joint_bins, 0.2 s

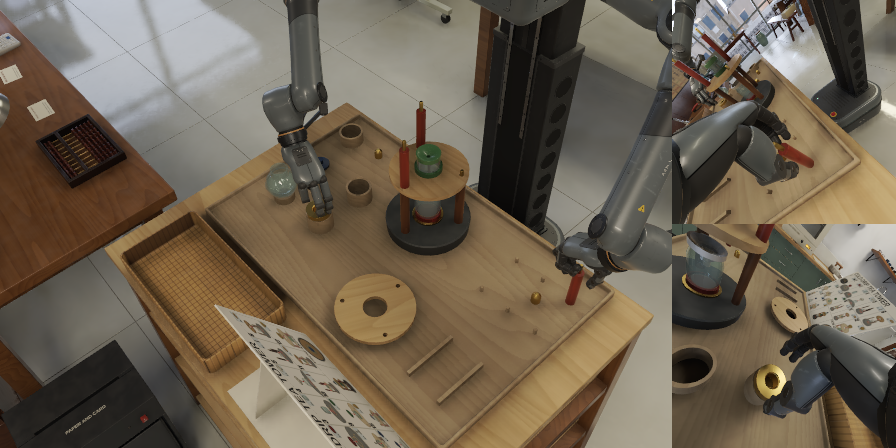R joints 73 29 -92 70 109 -31 -35, 615 39 101, 1 2 -100, 25 97 2, 71, tips 17 3 124, 28 91 125, 6 90 125, -13 40 67. L joints 46 95 -90 76 153 -67 -129, 340 545 107, 0 0 -100, 1 100 0, 35, tips 16 -21 124, 26 -73 125, 6 -72 124, -13 -40 67. Torso joints 774. Base. Camera 1092 943 1173, -33 -57 -75, -81 58 -9

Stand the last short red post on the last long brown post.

128 129 128 129 128 129 129 190 128 128 128 128 128 128 128 128 128 128 128 128 127 126 128 127 128 129 127 94 128 128 128 128 128 128 128 128 128 128 128 128 128 128 128 128
